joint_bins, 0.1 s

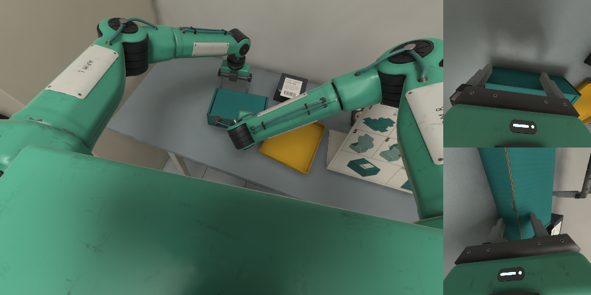R joints 86 6 -128 106 28 -76 36, 554 16 68, 71 0 -71, 71 0 71, 57. L joints 81 12 -106 56 92 -69 43, 727 90 69, 0 0 -100, -3 -100 0, 108. Torso joints 717. Base. Camera 119 14 687, 44 10 -89, 21 -98 0

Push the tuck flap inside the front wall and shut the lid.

133 129 131 137 132 122 129 133 131 128 130 128 129 125 125 250 129 128 128 128
